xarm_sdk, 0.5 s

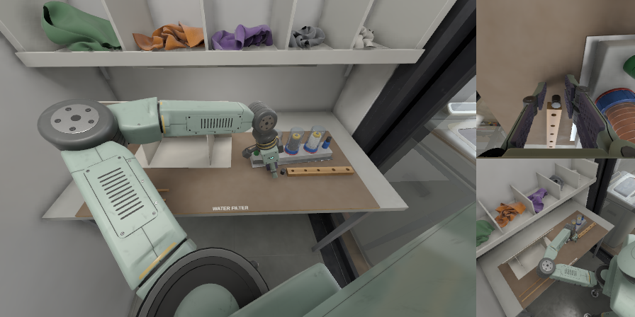R 521 -308 836, -9 -28 -96, 94 -33 0, 30. Base. Head -24 47. Camera 229 -33 1307, 62 -28 -73, -41 -91 0
arm.set_servo_cartesian([521.1, -308.4, 835.5, 179.9, 17.1, 70.9])
arm.set_gripper_position(215)
base.move(0.0, 0.0, 0.0)
head.move(-24.1, 47.0)

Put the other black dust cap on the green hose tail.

arm.set_servo_cartesian([511.7, -339.1, 835.0, 179.9, 17.1, 70.8])
base.move(0.1, 0.1, 0.0)
